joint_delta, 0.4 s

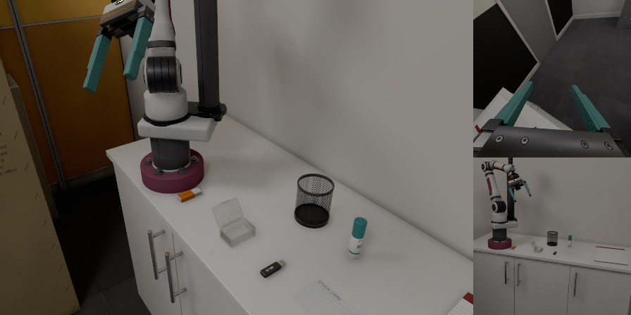R joints -15 -34 133 -32 36 -134, 329 37 397, 80 1 -60, -27 -89 -37, 80. Camera 841 306 588, -85 -13 -52, -15 99 0

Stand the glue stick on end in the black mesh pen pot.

R433611473678468877500
